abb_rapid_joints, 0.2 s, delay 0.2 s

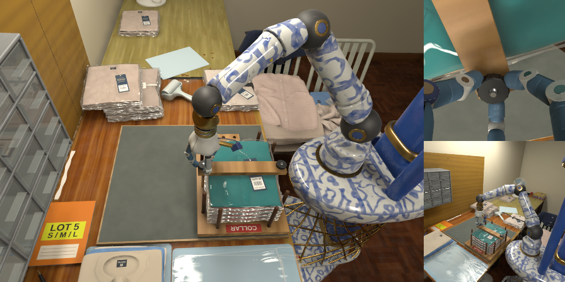R joints 35 39 56 95 145 -65 172, 538 31 163, 0 0 -100, 78 62 0, 26, tips 0 -21 146, 17 10 146, -17 13 147. Torso joints 495. Base. Camera 609 549 856, -12 -66 -74, -99 11 5
MoveAbsJ [35.1,39.1,56.1,95.3,144.7,-65.1,172.1], vmax, fine, tool0;
g_MoveTo 25.6;
Set_thumb [0.0,-21.1,146.4];
Set_index [17.4,9.6,146.1];
Set_middle [-17.2,12.8,146.5];
Set_torso [495.1];
Set_base [0.0,0.0,0.0];

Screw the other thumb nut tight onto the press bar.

MoveAbsJ [35.5,39.6,56.9,95.2,144.1,-65.4,168.6], vmax, fine, tool0;
g_MoveTo 30.0;
Set_thumb [0.0,-23.9,146.6];
Set_index [19.6,11.0,146.4];
Set_middle [-19.4,14.7,146.7];
